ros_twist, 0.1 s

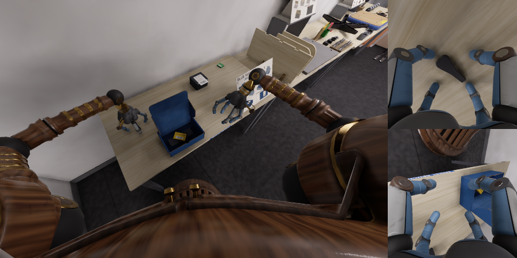R 544 -266 136, -23 53 -82, 41 81 41, 104, tips 0 -62 179, 61 0 178, 0 62 178, -62 0 179. L 639 327 18, 0 0 -100, -44 90 0, 109, tips 0 64 178, 65 0 179, 0 -65 178, -65 0 179. Base. Camera 102 -10 812, 49 -7 -87, -15 -99 0

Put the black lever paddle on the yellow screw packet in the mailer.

right_twist: {linear: {x: 0.000, y: 0.000, z: 0.000}, angular: {x: 0.00, y: 0.00, z: 0.00}}
right_gripper: {position: 0.104}
right_thumb: {thumb_x: 0.000, thumb_y: 0.000, thumb_z: 0.000}
right_index: {index_x: 0.000, index_y: 0.000, index_z: 0.000}
right_middle: {middle_x: 0.000, middle_y: 0.000, middle_z: 0.000}
right_ring: {ring_x: 0.000, ring_y: 0.000, ring_z: 0.000}
left_twist: {linear: {x: 0.000, y: 0.000, z: 0.000}, angular: {x: 0.00, y: 0.00, z: 0.00}}
left_gripper: {position: 0.104}
left_thumb: {thumb_x: 0.000, thumb_y: -0.021, thumb_z: 0.000}
left_index: {index_x: -0.023, index_y: 0.000, index_z: 0.000}
left_middle: {middle_x: 0.000, middle_y: 0.027, middle_z: 0.000}
left_ring: {ring_x: 0.024, ring_y: 0.000, ring_z: -0.001}
cmd_vel: {linear: {x: 0.000, y: 0.000}, angular: {z: 0.00}}
